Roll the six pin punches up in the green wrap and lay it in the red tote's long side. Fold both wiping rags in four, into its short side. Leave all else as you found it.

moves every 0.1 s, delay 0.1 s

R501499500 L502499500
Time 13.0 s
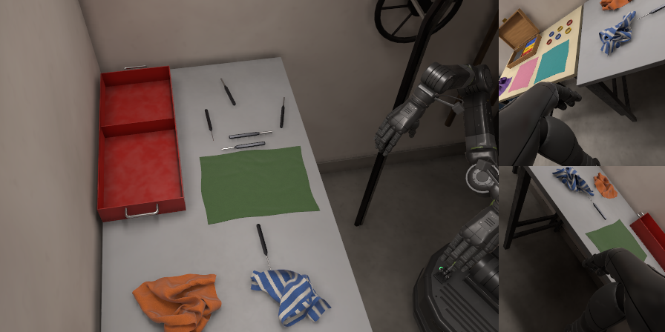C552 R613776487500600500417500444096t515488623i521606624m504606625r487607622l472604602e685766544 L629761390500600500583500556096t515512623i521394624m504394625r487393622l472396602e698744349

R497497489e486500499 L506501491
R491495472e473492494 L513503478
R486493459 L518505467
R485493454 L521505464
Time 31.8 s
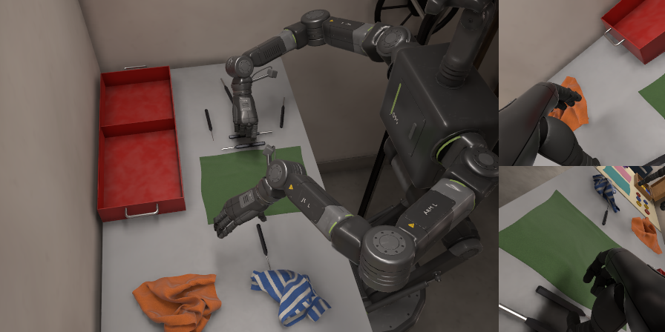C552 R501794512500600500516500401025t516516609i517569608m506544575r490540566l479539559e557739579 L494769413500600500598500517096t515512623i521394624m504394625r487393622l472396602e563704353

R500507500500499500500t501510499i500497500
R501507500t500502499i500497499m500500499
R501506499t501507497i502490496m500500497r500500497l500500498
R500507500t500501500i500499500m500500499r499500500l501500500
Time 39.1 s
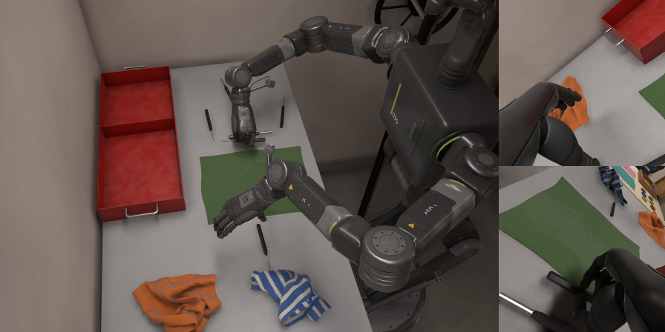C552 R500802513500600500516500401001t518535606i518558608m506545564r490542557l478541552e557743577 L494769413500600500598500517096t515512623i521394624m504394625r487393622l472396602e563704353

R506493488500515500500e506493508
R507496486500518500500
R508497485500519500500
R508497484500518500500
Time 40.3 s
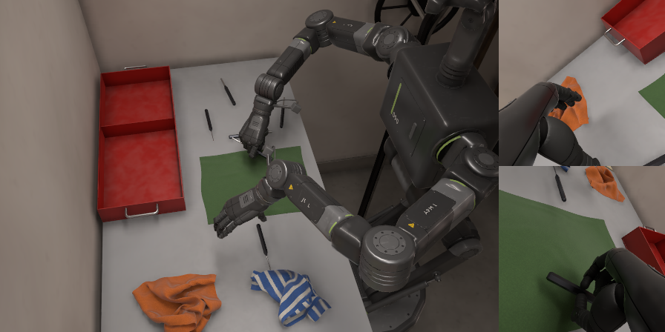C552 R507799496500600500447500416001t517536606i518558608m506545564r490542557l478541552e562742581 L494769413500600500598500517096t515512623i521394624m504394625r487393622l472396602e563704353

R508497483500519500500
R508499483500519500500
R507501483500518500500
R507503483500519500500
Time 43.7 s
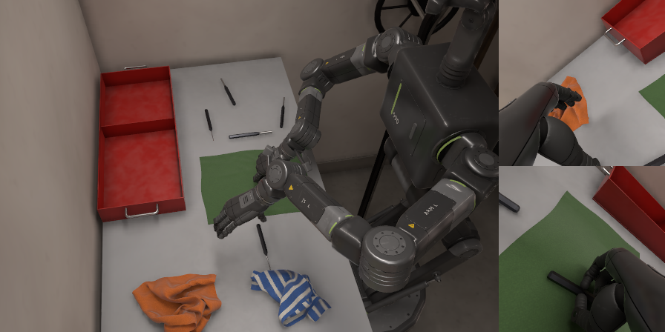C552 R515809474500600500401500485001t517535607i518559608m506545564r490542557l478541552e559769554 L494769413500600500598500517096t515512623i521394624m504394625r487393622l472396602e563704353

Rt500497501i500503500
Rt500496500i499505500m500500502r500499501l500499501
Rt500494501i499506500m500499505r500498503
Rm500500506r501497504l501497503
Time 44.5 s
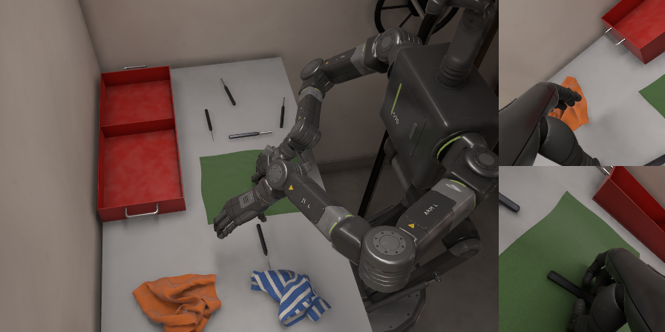C552 R515808474500600500401500485011t517528606i517566608m506543573r490540565l479539558e559769554 L494769413500600500598500517096t515512623i521394624m504394625r487393622l472396602e563704353

hold
Rr500500501
Rl500500501
R501498500
R501491500
R501483501
R499480504500497500500
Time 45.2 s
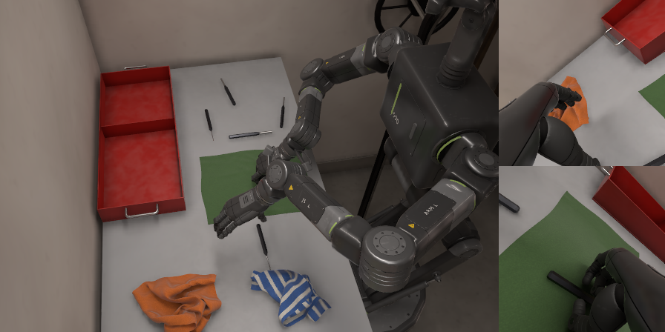C552 R516807474500600500401500485011t517528606i517566608m506543574r490540566l478539560e558768554 L494769413500600500598500517096t515512623i521394624m504394625r487393622l472396602e563704353

R497482508500494500500
R495488514500488500500e497481523
R494492520500484500500
R492495524500482500500
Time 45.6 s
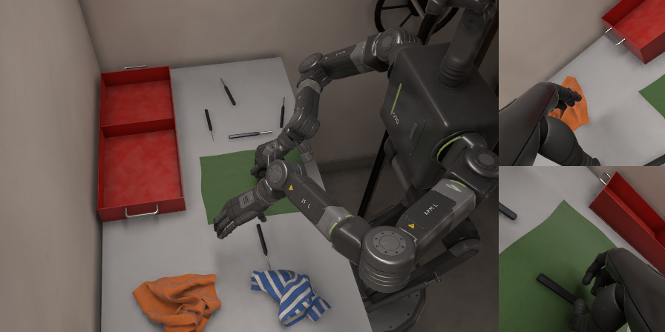C552 R514801478500600500404500474011t517528606i517566608m506543574r490540566l478539560e557762563 L494769413500600500598500517096t515512623i521394624m504394625r487393622l472396602e563704353

R492496523500482500500
R492496523500481500500
R493496522500481500500
R492496523499481500500
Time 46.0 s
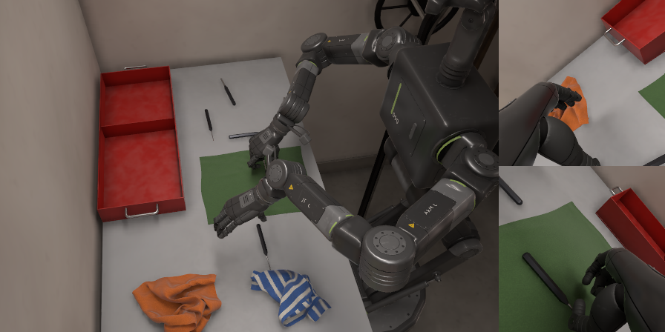C552 R511799487500600501414501449011t517528606i517566608m506543574r490540566l478539560e560751574 L494769413500600500598500517096t515512623i521394624m504394625r487393622l472396602e563704353

R492496523499482500500
R492496523500482500500
R493496522500481500500
R493497522500481500500
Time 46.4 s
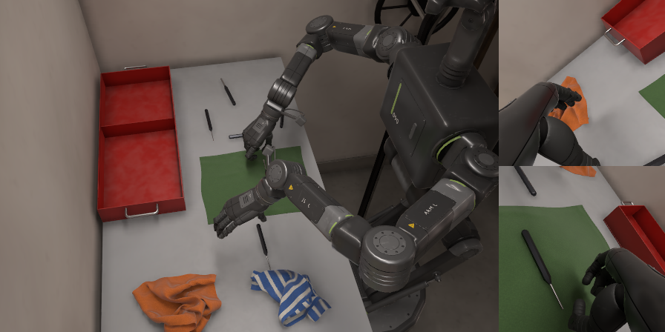C552 R507798497500600501430501429011t517528606i517566608m506543574r490540566l478539560e563742582 L494769413500600500598500517096t515512623i521394624m504394625r487393622l472396602e563704353

R493498521500482500500
R493500520500482500500
R494501518499481500500
R495502517499481500500
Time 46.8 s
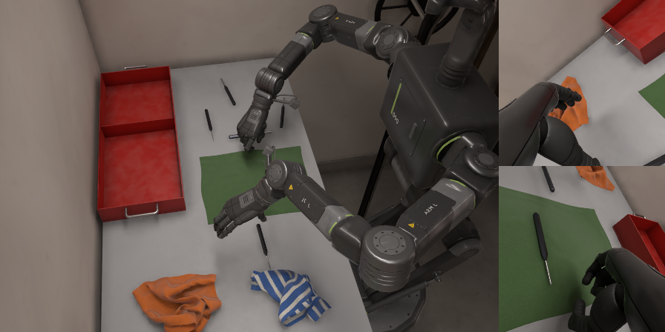C552 R504798505500600500450501413011t517528606i517566608m506543574r490540566l478539560e565737585 L494769413500600500598500517096t515512623i521394624m504394625r487393622l472396602e563704353

R495502517500481500500
R495502517500481500500
R495502517500481500500
R494502518500481501500e494500496
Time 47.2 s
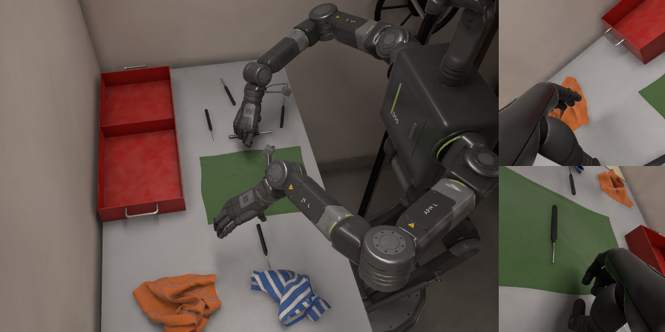C552 R502800512501600500474500403011t517528606i517566608m506543574r490540566l478539560e564737584 L494769413500600500598500517096t515512623i521394624m504394625r487393622l472396602e563704353

R494502517500481501500
R495502518500481500500
R495502517500482500500
R495504515500483500500
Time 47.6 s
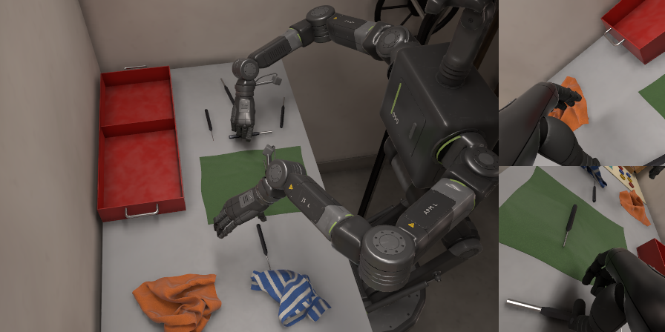C552 R499801520500600500500500400011t517528606i517566608m506543574r490540566l478539560e561738582 L494769414500600500598500517096t515512623i521394624m504394625r487393622l472396602e563704353

R497507511501486500500
R498511507501492500500
R500514503
R501512500
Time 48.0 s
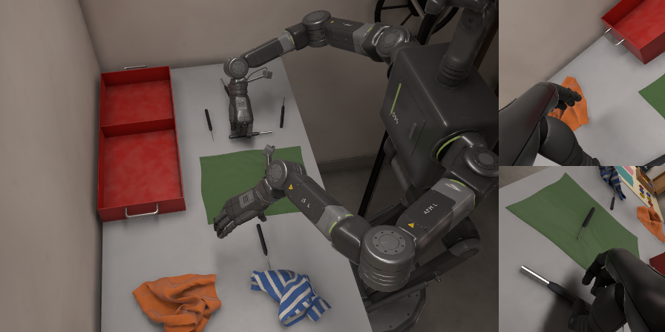C552 R498805524500600500516500401011t517528606i517566608m506543574r490540566l478539560e558741579 L494769413500600500598500517096t515512623i521394624m504394625r487393622l472396602e563704353

R501509499
R501507499
R502506500
R501503500
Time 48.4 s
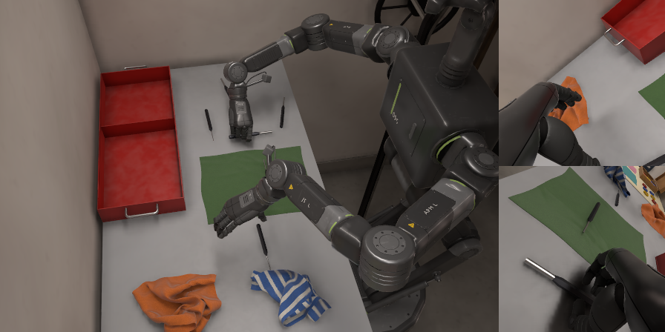C552 R498809524500600500516500401011t517528606i517566608m506543574r490540566l478539560e558742578 L494769413500600500598500517096t515512623i521394624m504394625r487393622l472396602e563704353

hold
R501499499
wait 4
R501498499
hold
hold
Rt501505500i501495500
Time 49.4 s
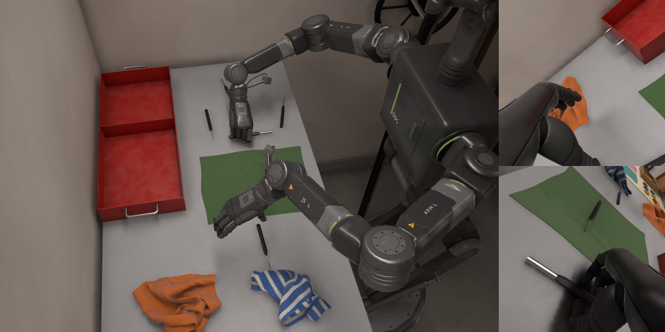C552 R498810524500600500516500401011t517528606i517566608m506543574r490540566l478539560e558743578 L494769413500600500598500517096t515512623i521394624m504394625r487393622l472396602e563704353

hold
Ri501495500
Rt500502500i501494500
Ri500495500
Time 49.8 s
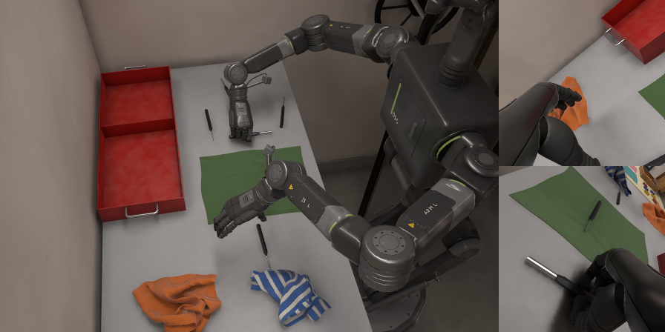C552 R498810524500600500516500401003t518533606i518560608m506543574r490540566l478539560e558743578 L494769413500600500598500517096t515512623i521394624m504394625r487393622l472396602e563704353

Rt499501500i500495500
Rt500502500i500499500
Rt500499500i500499499
Rt501501499i501497498m500500499r500500499l501500499
Rt501502498i501495497m500500497r500500497l501500497
Rt500503498
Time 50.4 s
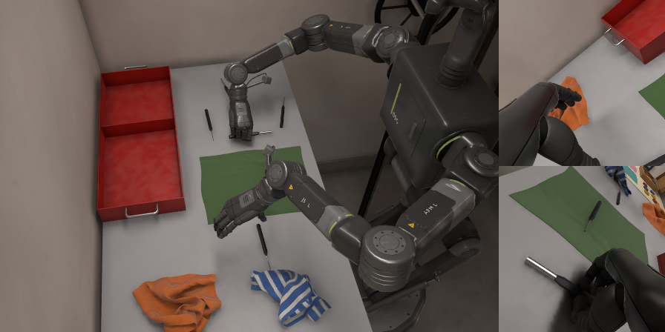C552 R498810524500600500516500401001t518534606i519556608m506543573r490540565l479539558e558743578 L494769413500600500598500517096t515512623i521394624m504394625r487393622l472396602e563704353

Rt500504498m500500497r500500497
Rm500500497r500500497l500500498
Rm500500497l500500498
Rm500500497r500500497l500501498
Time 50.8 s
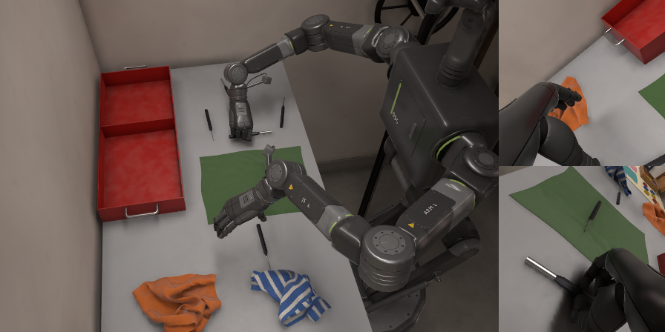C552 R498810524500600500516500401001t518534606i519557608m506543569r490540561l479539555e558743578 L494769414500600500598500517096t515512623i521394624m504394625r487393622l472396602e563704353

R501498499
R501495499m500500497r500501498l500501498
R501491499
R501489499
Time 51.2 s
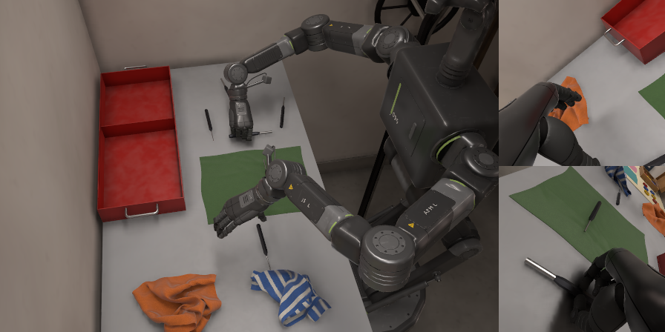C552 R498808524500600500516500401001t518534606i519556608m507543565r490541559l478540553e558742578 L494769414500600500598500517096t515512623i521394624m504394625r487393622l472396602e563704353

R501489499i501495498m500501499r500501499l500501499
R501488499
R501488499
R502489497500502500500
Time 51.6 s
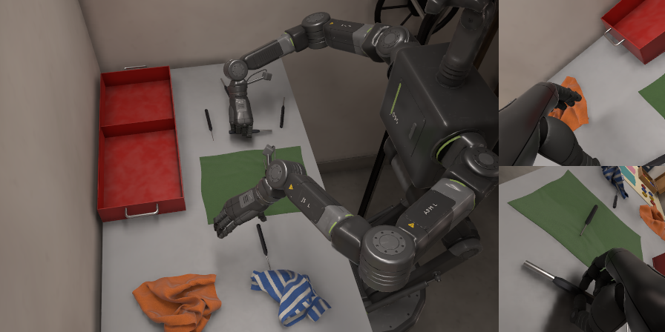C552 R498804524500600500516500401001t518534606i519556608m506544564r490542558l478541552e558741579 L494769413500600500598500517096t515512623i521394624m504394625r487393622l472396602e563704353

R504490494500505500500
R506492489500511500500
R507494485500515500500
R509495482500518500500e509492510
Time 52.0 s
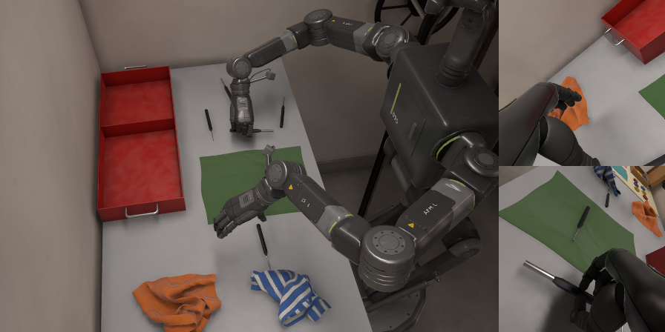C552 R499802520500600500503500400001t518534606i519556608m506544564r490542558l478541552e561739581 L494769413500600500598500517096t515512623i521394624m504394625r487393622l472396602e563704353

R509495482500519500500
R509495481500519501500
R510496481500519500500
R510496482500518500500
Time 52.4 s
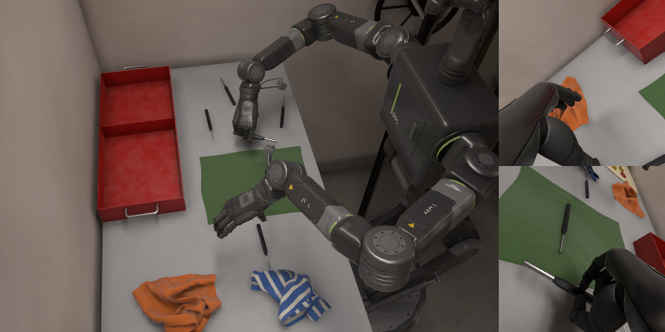C552 R503801513500600500477500403001t518534606i519556608m506544564r490542558l478541552e564736585 L494769413500600500598500517096t515512623i521394624m504394625r487393622l472396602e563704353

R509495482500518500500
R509496482500518500500
R509496481500519500500
R509496481500519500500
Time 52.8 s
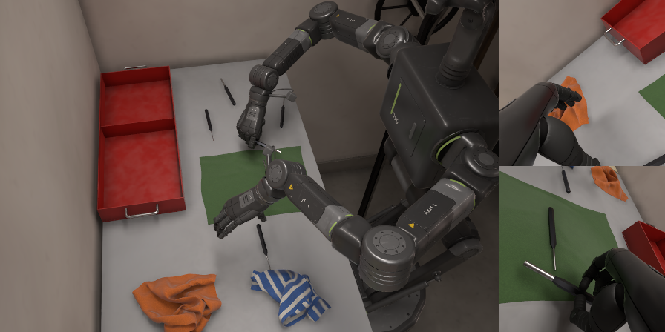C552 R506799506500600500453501412001t518534606i519556608m506544564r490542558l478541552e565736585 L494769413500600500598500517096t515512623i521394624m504394625r487393622l472396602e563704353

R510495481500519500500
R510497481500519500500
R510498480500519501500
R510500479500519501500
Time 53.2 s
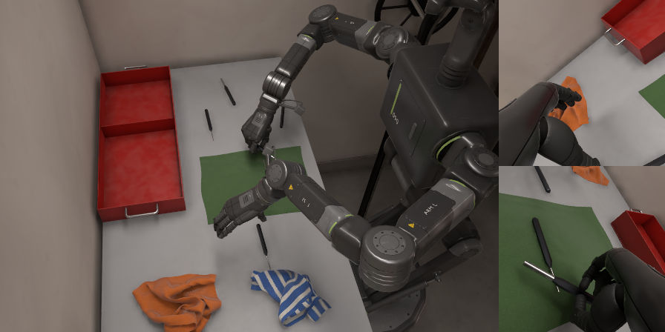C552 R509799498500600500432500427001t518534606i519556608m506544564r490542558l478541552e564740583 L494769413500600500598500517096t515512623i521394624m504394625r487393622l472396602e563704353

R510501478500519500500
R510502478500519500500
R510502479500518500500
R511502478500518500500
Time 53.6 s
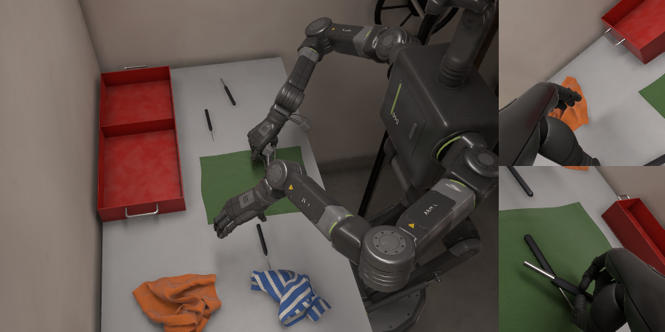C552 R513800490500600500415500447001t518534606i519556608m506544564r490542558l478541552e562749577 L494769413500600500598500517096t515512623i521394624m504394625r487393622l472396602e563704353

R510502478500519500500
R511503478501519500500
R511503479501518500500e491524469
R510503481500517500500e493521469
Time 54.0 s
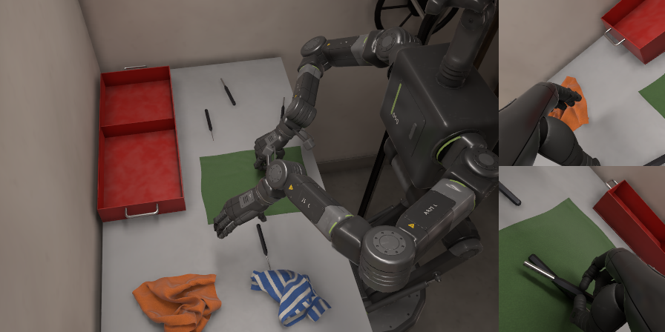C552 R516801481500600500404500471001t518534606i519556608m506544564r490542558l478541552e558760566 L494769413500600500598500517096t515512623i521394624m504394625r487393622l472396602e563704353

R508504484500516501500e496519472
R506506490
R504508494500504500500
R501508499
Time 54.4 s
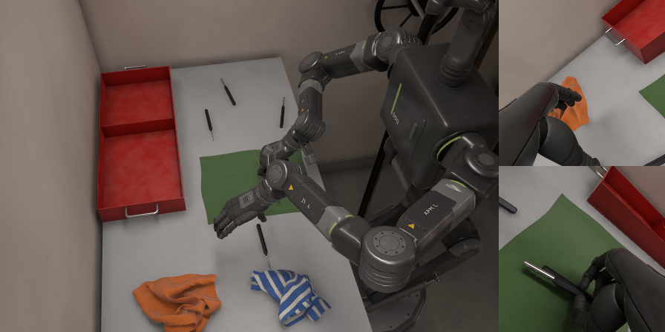C552 R518804476500600500401500485001t518534606i519556608m506544564r490542558l478541552e557766558 L494769413500600500598500517096t515512623i521394624m504394625r487393622l472396602e563704353

R501508500
hold
R501501500
R501499500
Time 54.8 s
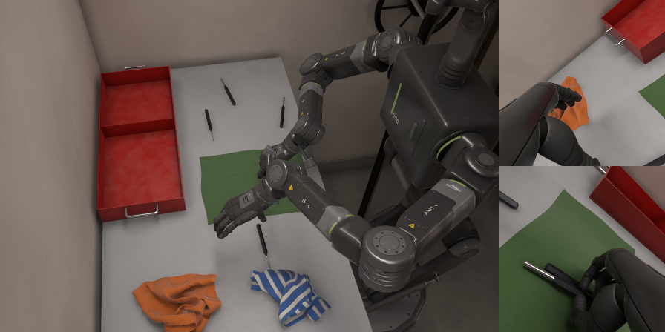C552 R518807476500600500401500486001t518534606i519556608m506544564r490542558l478541552e558766558 L494769413500600500598500517096t515512623i521394624m504394625r487393622l472396602e563704353

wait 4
R501499501
hold
hold
hold
Rt500501500i500498499
Rt499500500i500499500
Rt500499500i500501500
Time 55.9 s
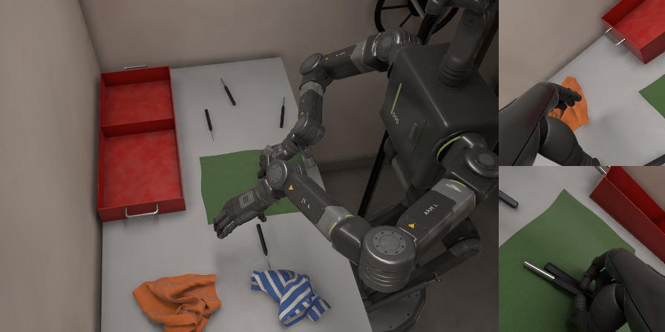C552 R518807476500600500401500486001t518534607i519556608m506544564r490542558l478541552e558766558 L494769413500600500598500517096t515512623i521394624m504394625r487393622l472396602e563704353

Rt500498500i500502500
Rt500497500i500503499
Rt500496500i499506500m500500502r500500501l500499501
Rt500495500i499508500m500499505r500499504l501498503
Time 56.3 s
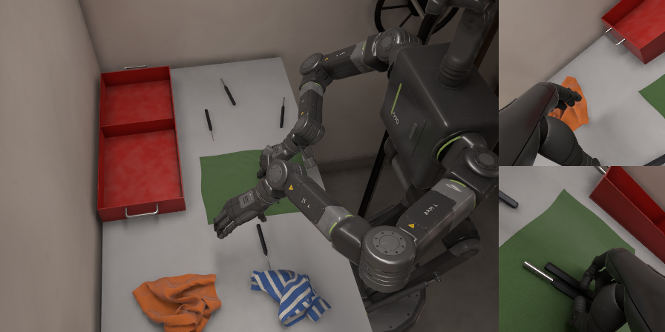C552 R518807476500600499401500486006t518531607i519560608m506544565r490542558l478541553e558766558 L494769413500600500598500517096t515512623i521394624m504394625r487393622l472396602e563704353

Rt500497500m500499507l500499502
Rm500500506l500500502
Rm500500505r500500502l500500502
Rr500500502
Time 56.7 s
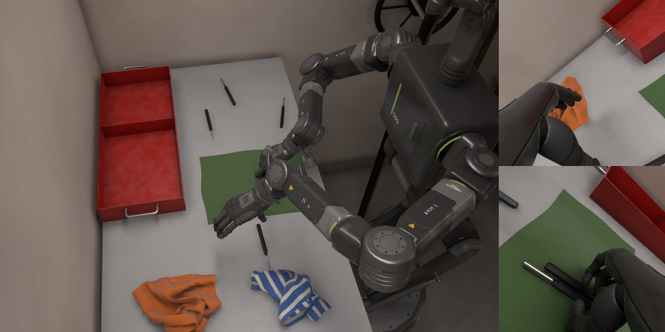C552 R518807476500600499401500486012t518527607i518566608m506543572r490541562l478540555e558766558 L494769413500600500598500517096t515512623i521394624m504394625r487393622l472396602e563704353

Rr500500502l500500502
Rr500500502l500500502
Rr500500502
Rr500500502
R501498501l501500501
R501491501
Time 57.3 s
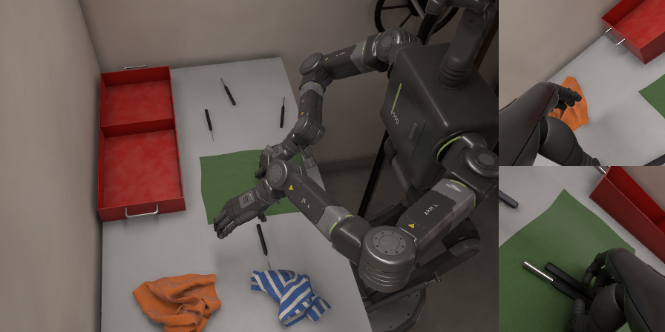C552 R518807476500600499401500485012t518527607i518566608m506543574r490540566l478540558e558766558 L494769413500600500598500517096t515512623i521394624m504394625r487393622l472396602e563704353

R501484504
R504484519501502500500l500499501
R506490536501504500500
R508496548500505500500
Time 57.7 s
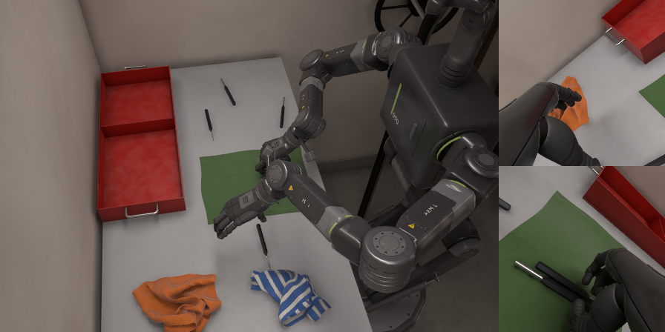C552 R519802484500600500401500488012t518527607i518566608m506543574r490540566l479539560e560763564 L494769413500600500598500517096t515512623i521394624m504394625r487393622l472396602e563704353

R509499553500505500500e524471547
R509500554500505500500e525465546
R508500553500506500500
R509500552500506500500
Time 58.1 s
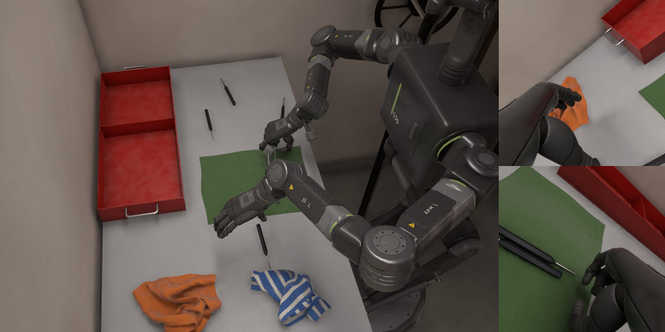C552 R523802505500600500400500496012t518527607i518566608m506543574r490540566l479539560e571750582 L494769414500600500598500517096t515512623i521394624m504394625r487393622l472396602e563704353

R509500552500506500500
R509500553500506500500
R508500552500506500500
R508500553500506500500
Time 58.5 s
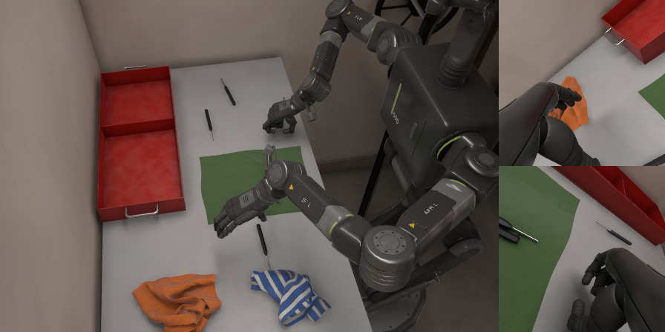C552 R527802526500600500400500504012t518527607i518566608m506543574r490540566l479539560e582730595 L494769414500600500598500517096t515512623i521394624m504394625r487393622l472396602e563704353

R508500552500506500500
R508502546500505500500
R507505540501504500500
R504510525
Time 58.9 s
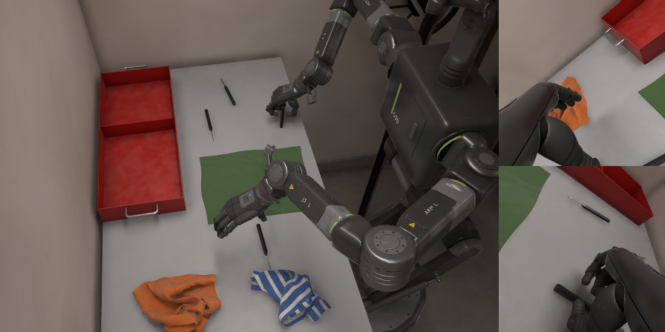C552 R530803545500600500401500511012t518527607i518566608m506543574r490540566l479539560e588710598 L494768414500600500598500517096t515512623i521394624m504394625r487393622l472396602e563704353

R502513510500501500500
R500513500
R500510499
R501507499
